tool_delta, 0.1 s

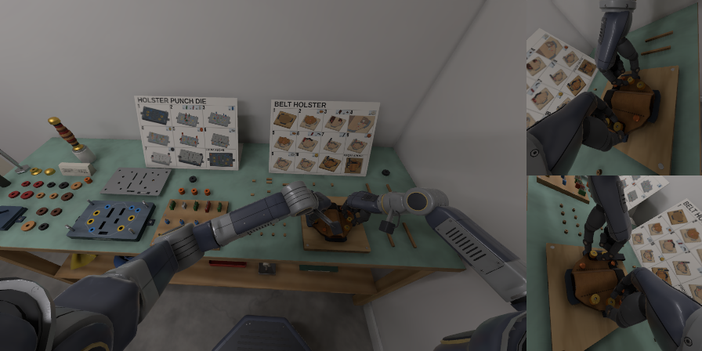R 294 594 337, 0 100 -1, -68 0 74, 4, tips 15 33 123, 16 61 124, 7 43 71, -10 40 63, -21 39 57. L 175 590 334, 0 100 0, -74 0 -67, 8, tips 15 -31 125, 15 -64 125, 6 -43 74, -10 -40 66, -21 -39 60. Base. Head 3 48. Camera 640, 0 74 67, 100 0 0

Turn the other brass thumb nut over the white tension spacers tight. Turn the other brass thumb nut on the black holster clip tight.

R500500500500500500496t501509498i501492498m500500497r500500497l501500498 L500500500500500500492t500489497i501510497m500500497r500500497l500500497 E501500
